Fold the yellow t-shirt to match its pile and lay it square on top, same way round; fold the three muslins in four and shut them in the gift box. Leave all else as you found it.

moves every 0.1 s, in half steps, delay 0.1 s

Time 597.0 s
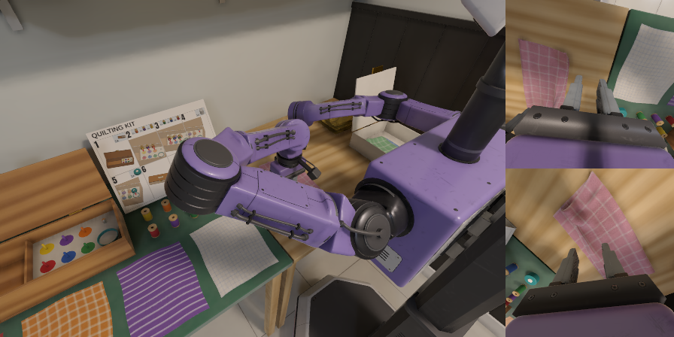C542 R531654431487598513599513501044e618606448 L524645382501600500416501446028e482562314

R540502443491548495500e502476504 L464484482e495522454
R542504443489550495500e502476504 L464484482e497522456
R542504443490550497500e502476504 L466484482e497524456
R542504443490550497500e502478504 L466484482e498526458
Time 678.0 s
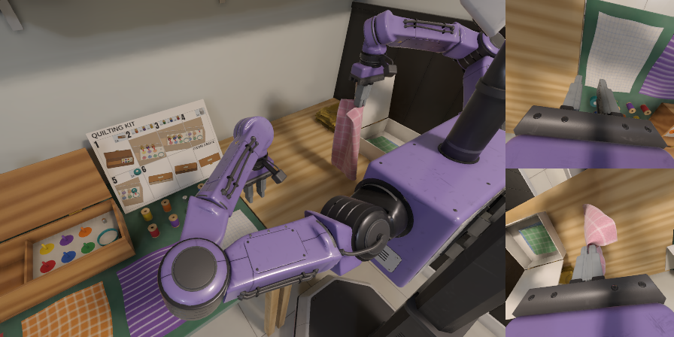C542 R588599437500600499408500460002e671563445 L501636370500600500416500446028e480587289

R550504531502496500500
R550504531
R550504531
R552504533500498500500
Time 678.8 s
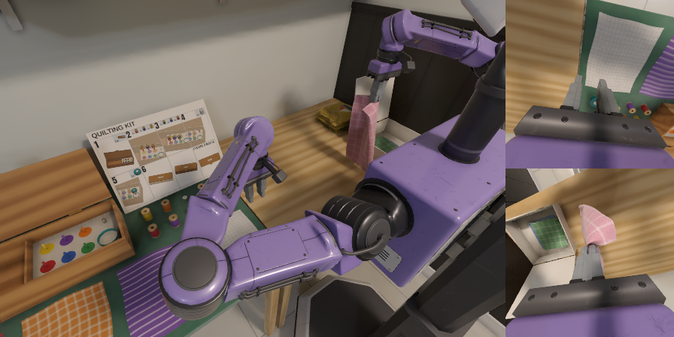C542 R603601447499600499409499458002e684569442 L501636370500600500416500446028e480587289

R550508531498498502500
R550508533
R548508531498498502500
R546510531498498502500
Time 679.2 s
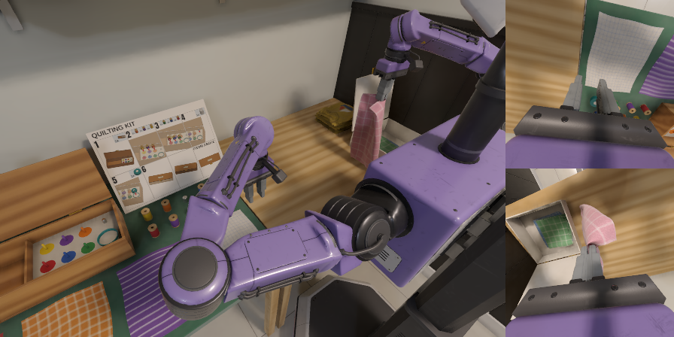C542 R611602452498600499410498457002e690575440 L501636370500600500416500446028e480587289

R543510528498498504500
R541512526498498504500
R541512526499498506500
R539514524499498506500
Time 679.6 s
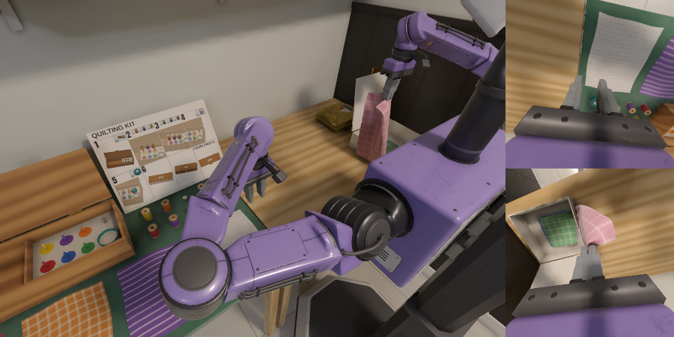C542 R618604456496600498410495456002e696579438 L501636370500600500416500446028e480587289

R537516524497498506500
R537516524497498506500
R537516524497498506500
R537518524
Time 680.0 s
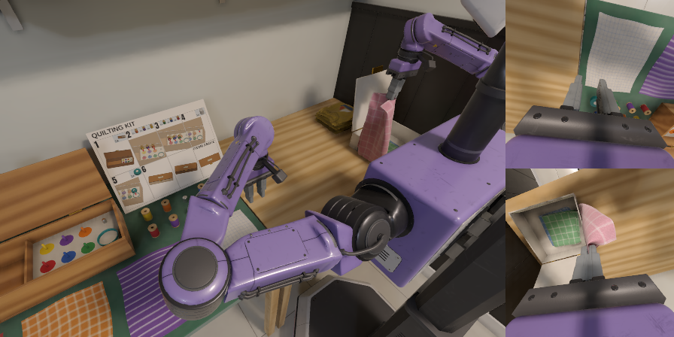C542 R624606460493600496411492455002e700584435 L501636370500600500416500446028e480587289

R537518522496500504500
R535520522496500504500
R535520522497498506500
R535522522497498506500
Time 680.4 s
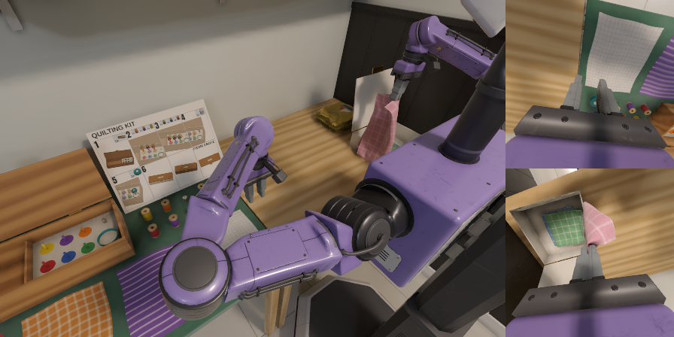C542 R630609464490599494412488455002e704588432 L501636370500600500416500446028e480587289

R537522522497498506500
R537524522497498506500
R537524522
R537524524498498504500
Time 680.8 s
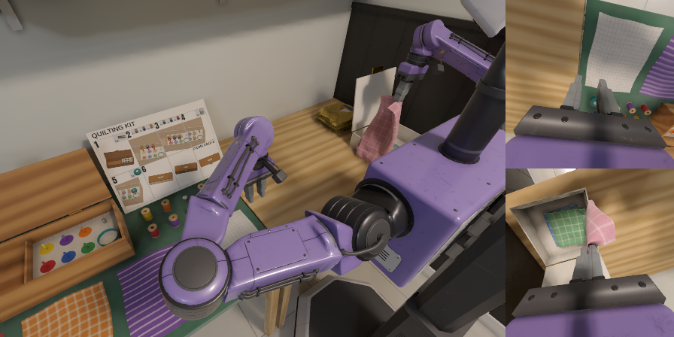C542 R635612467486599492413484454002e707592429 L501636370500600500416500446028e480587289

R539526526498498504500
R539526526498498504500
R541528526498498504500
R541528526498498504500
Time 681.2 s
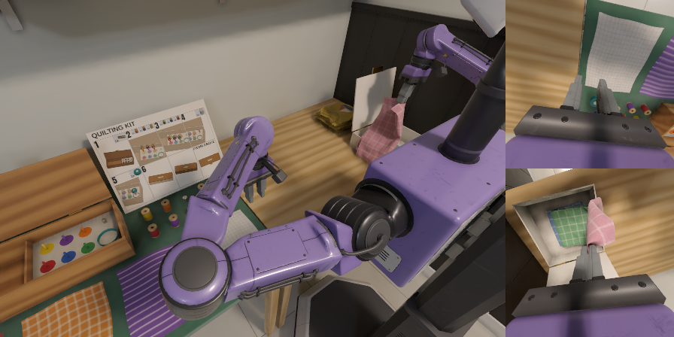C542 R642617472484598491414481453002e710596426 L501636370500600500416500446028e480587289

R541530526
R539530526
R539532524500498498500
R539532524502498498500
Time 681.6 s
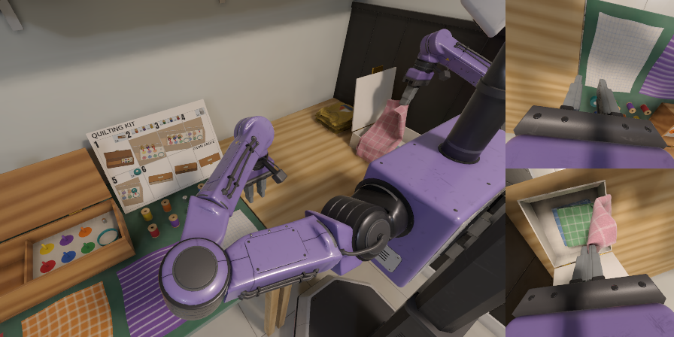C542 R648621476482598490414479453002e711598424 L501636370500600500416500446028e480587289

R539534524502498496500
R537534524504498496500
R535534522
R526524517
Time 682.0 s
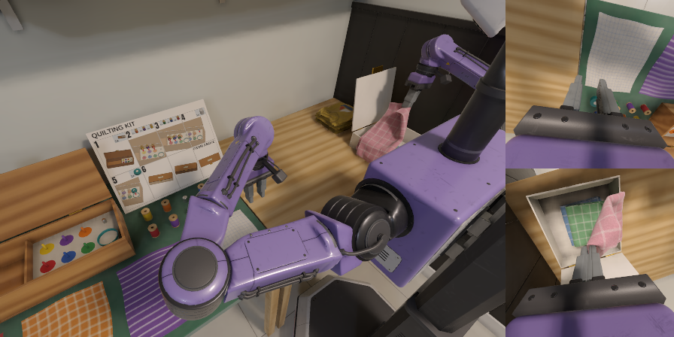C542 R654626479484598491414481452002e712600423 L501636370500600500416500446028e480587289

hold
hold
hold
hold
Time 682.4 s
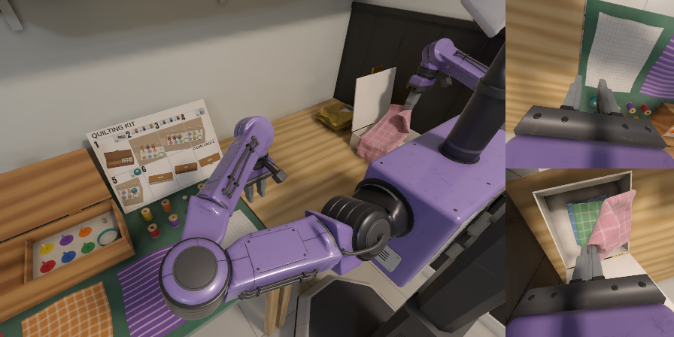C542 R657629482485598491415483451002e712601422 L501636370500600500416500446028e480587289

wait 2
R509506505502500498500
R517512512502498496500
R526518517503500494500
R530520519503500494500
R530520519505500493500
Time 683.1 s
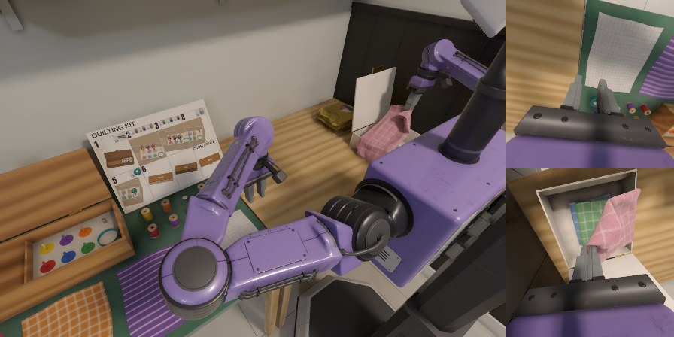C542 R659631483486599492415484451002e712601422 L501636370500600500416500446028e480587289

R530520517505500491500
R528520517505500491500
R528520517505500491500e504496496
R528520519505500491500
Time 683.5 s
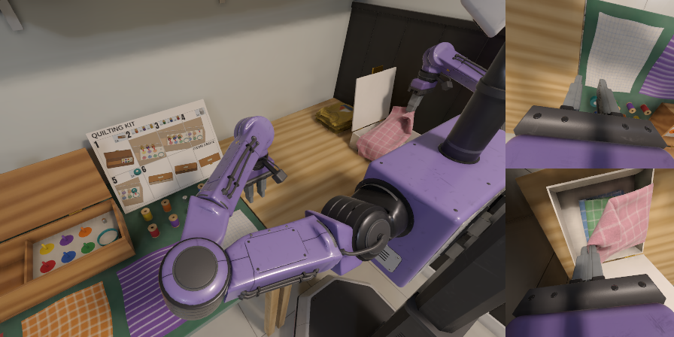C542 R664634486491599495414490450002e713602421 L501636370500600500416500446028e480587289

R530518519
R530518517505500491500
R528516515
R519512512503500494500
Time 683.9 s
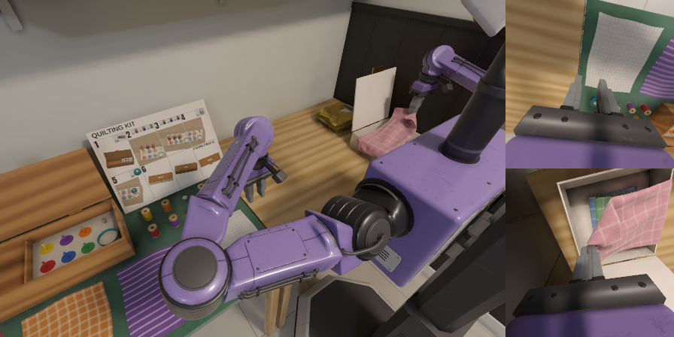C542 R668637489494600497413493450002e713601420 L501636370500600500416500446028e480587289

hold
hold
hold
hold
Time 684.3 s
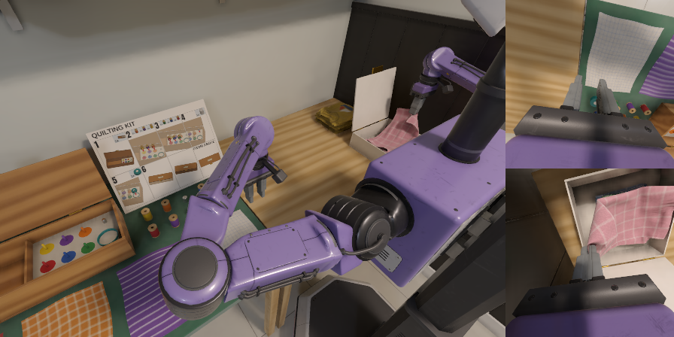C542 R671639490497600498413497450002e713602420 L501636370500600500416500446028e480587289

hold
hold
hold
hold
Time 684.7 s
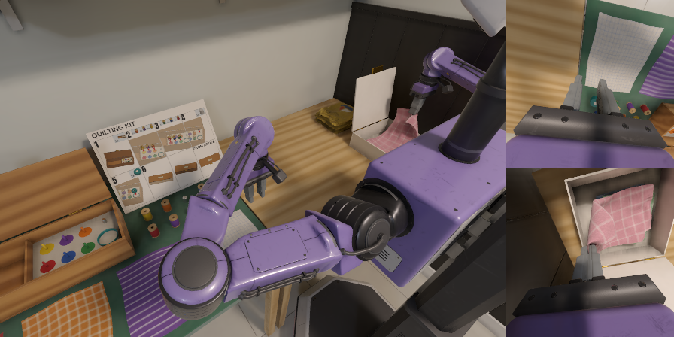C542 R670638490497600498413497450002e713602420 L501636370500600500416500446028e480587289

hold
R498498498
R485482490
R470464481
R457450472
R450444469
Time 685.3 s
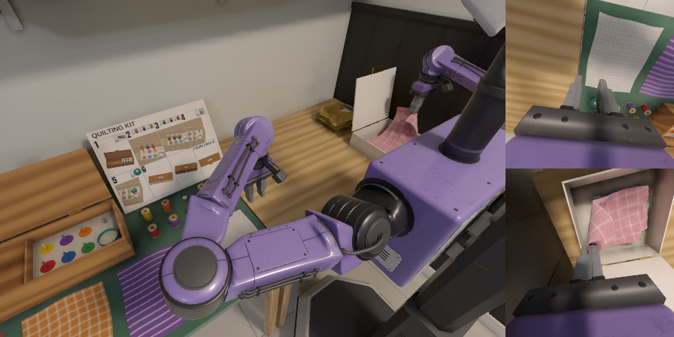C542 R668636489497600498413497450002e713601420 L501636370500600500416500446028e480587289

R450444469
R450446469
R453448471500500498500
R455448471
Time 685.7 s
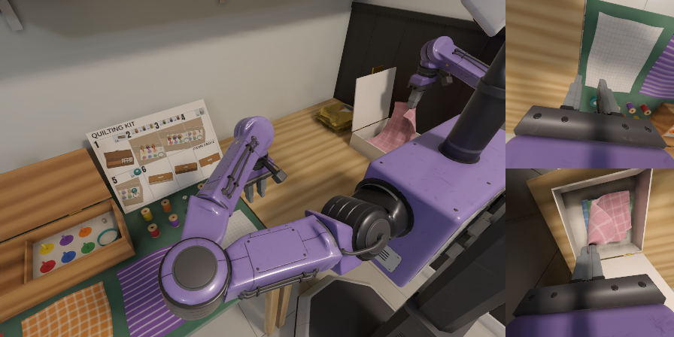C542 R660627484497600499413497450002e712599422 L501636370500600500416500446028e480587289

R455450471502500498500
R455450471502498498500
R455454471
R454454469502500498500
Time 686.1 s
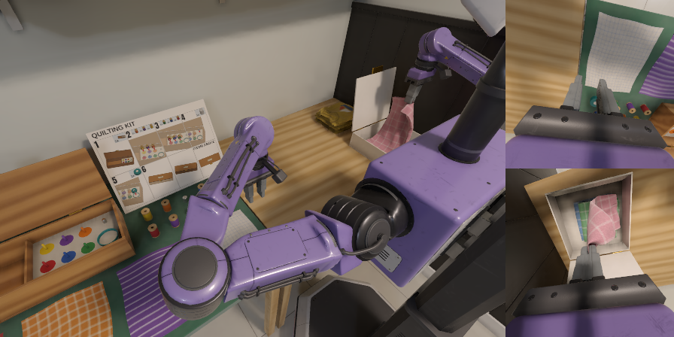C542 R653619479499600500413499450002e710596425 L501636370500600500416500446028e480587289

R452456469502500498500
R452454469502500496500
R450452467
R450452467
